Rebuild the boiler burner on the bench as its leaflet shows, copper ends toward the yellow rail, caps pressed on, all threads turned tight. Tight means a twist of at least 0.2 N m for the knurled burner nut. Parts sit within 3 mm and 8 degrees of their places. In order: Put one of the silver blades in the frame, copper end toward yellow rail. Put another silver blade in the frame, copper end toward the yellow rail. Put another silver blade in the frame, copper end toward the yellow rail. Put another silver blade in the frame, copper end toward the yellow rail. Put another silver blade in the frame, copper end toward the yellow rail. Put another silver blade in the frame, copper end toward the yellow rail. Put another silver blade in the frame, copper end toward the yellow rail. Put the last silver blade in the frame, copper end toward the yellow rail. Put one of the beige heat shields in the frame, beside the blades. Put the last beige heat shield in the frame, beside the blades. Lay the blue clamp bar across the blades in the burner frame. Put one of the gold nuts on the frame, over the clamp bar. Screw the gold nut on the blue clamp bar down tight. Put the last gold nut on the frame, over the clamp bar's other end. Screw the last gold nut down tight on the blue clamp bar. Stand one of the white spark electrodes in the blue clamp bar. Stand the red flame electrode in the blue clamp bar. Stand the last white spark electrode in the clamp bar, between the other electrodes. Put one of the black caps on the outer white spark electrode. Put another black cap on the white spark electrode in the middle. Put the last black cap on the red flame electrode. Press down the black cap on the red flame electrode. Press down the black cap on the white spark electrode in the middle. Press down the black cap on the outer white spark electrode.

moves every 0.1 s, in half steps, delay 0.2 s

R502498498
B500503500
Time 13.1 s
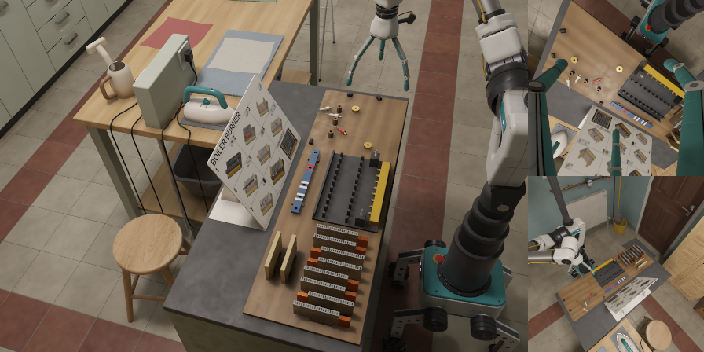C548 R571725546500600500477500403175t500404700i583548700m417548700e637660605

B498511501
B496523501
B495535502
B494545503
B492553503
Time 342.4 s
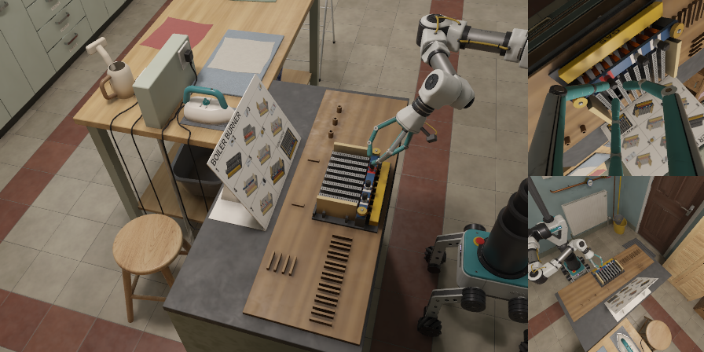C548 R566770503445583491419445482027t500480699i517510700m482510699e624723597

hold
hold
R495498497496518478500t500504500i495497500m504498500e491486482
R486500496491536455500
R481498493489550439500t500505500i495497500m504498500
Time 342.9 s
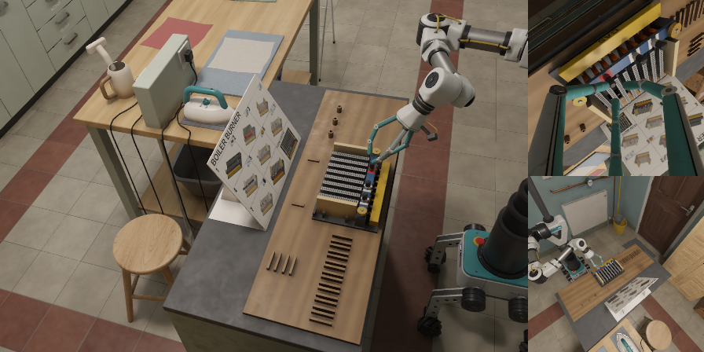C548 R566770503447585491417447484026t500481699i517510700m483509699e624723597

R483500490491556432500t500504500i495497500m504498500
R483500492495558433500t500504500i495497500m504498500
R485500492501556437500t500504500i495497500m504498500e469468415
R490500495502538458500t500504500i495497500m504498500e481470441
Rt500504500i495497500m504498500
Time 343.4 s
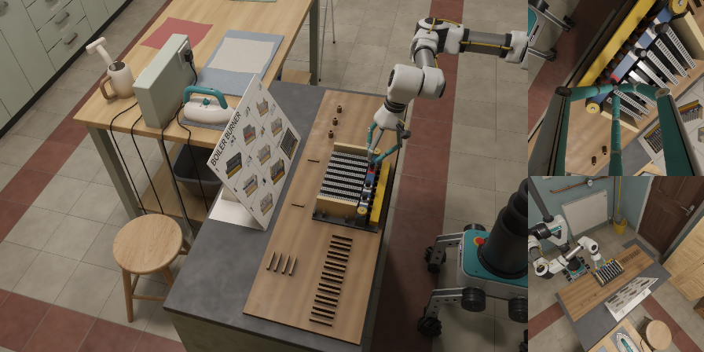C548 R564771503491600499403491523009t500488699i508505700m490506699e617718580

Rt500504500i495497500m504498500
Rt500504500m504498500
Rt500505500m504498500
Rt500505500i498499499m505497500
R501500498t500505498i492495496m507496497
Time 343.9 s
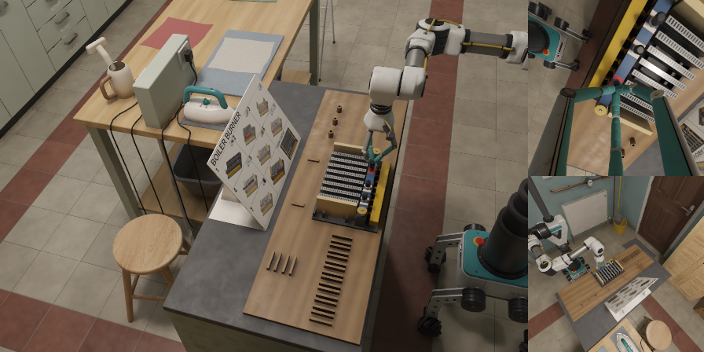C548 R564771503500600500405500531000t500493700i504503701m494504700e616715577

R501504498t500505498m507496497
R501506498t500505498m507496497
R501506498
R501506498
R501508498i493496497
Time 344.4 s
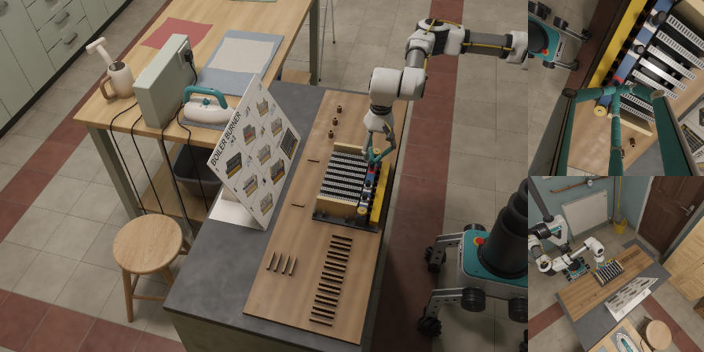C548 R564772503499600500405499531000t500494700i504502700m495503700e616716577

R501510498
R501512498
R501514498t500505498
R501516498t500508497i490494497m510495496
R501518498i488493497m511495496
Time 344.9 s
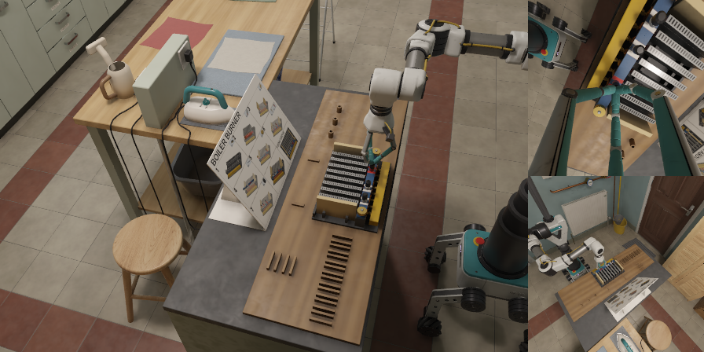C548 R564773502499600500405499531000t500494700i503502699m494502700e616716577

R501520498501500498500
R501500498
hold
R502500499500500500500
Rt500510497i489493495m512494495
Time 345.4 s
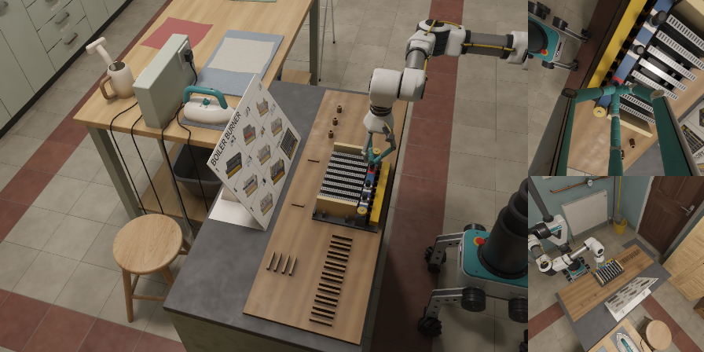C548 R564773502500600500405500531000t500494700i503502700m494502700e616716576

Rt500511496i487493494m514493494
R501502498t500512495i486492493m515493493
R503498497502500499500t500509497i489494495m512495495
R504490499t500504498i494497497m506497497
R504486499
